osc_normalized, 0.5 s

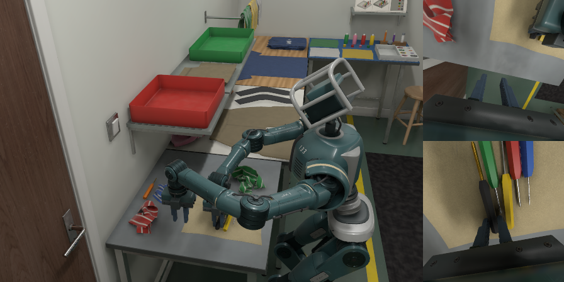R 421 193 19, 0 1 -100, -100 1 0, 18. L 527 330 149, 0 0 -100, -100 0 0, 30. Base. Camera 158 1337 1095, 21 -84 -51, -97 -22 -3

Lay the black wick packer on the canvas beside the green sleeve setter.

[0.001, -0.001, -0.003, 0.000, 0.000, 0.000, 0.40, 0.000, 0.000, 0.000, 0.000, 0.000, 0.000, 0.45, 0.000, 0.000, 0.000]
